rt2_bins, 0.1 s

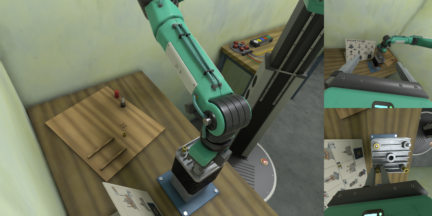R 563 -291 231, 0 0 -100, -87 50 0, 16. L 556 101 521, 18 -92 -34, -91 -29 29, 110. Camera 889 -360 754, -68 -12 -72, -29 95 11

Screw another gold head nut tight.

0 128 127 128 128 128 128 240 128 128 128 128 128 128 0
